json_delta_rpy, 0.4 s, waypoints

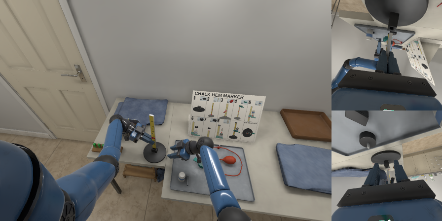R 534 125 874, 0 71 -71, -100 0 0, 40. L 542 239 923, -1 -91 -42, 100 -2 0, 8. Base. Camera 106 24 1671, 66 21 -72, 30 -95 0

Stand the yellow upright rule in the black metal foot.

{"right": {"position": {"x": 0.3, "y": 0.0, "z": -0.2}}, "left": {"position": {"x": 0.5, "y": -0.2, "z": -8.1}, "rotation": {"roll": 0.1, "pitch": 0.0, "yaw": -0.5}, "grip": 0.05}, "base": {"forward": -0.2, "left": 0.0, "turn_left": 0.0}}
